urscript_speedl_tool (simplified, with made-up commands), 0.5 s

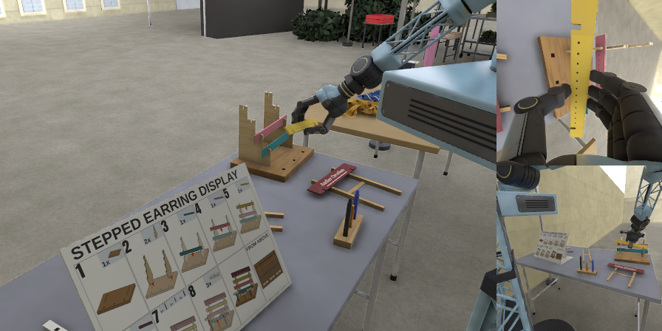R 207 478 1320, -65 73 23, -58 -66 47, 27, tips 0 -26 175, 30 24 178, 0 24 178, -30 24 178. Base. Camera 662, 1 44 90, 100 -1 0

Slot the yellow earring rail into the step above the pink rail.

speedl(in_tool([-0.012, 0.239, 0.089, -0.69, -0.13, -0.22]), a=5)
rq_move(235)
set_thumb([0.000, 0.000, 0.000])
set_index([0.000, 0.000, 0.000])
set_middle([0.000, 0.000, 0.000])
set_ring([0.000, 0.000, 0.000])
set_base([0.000, 0.000, 0.000])
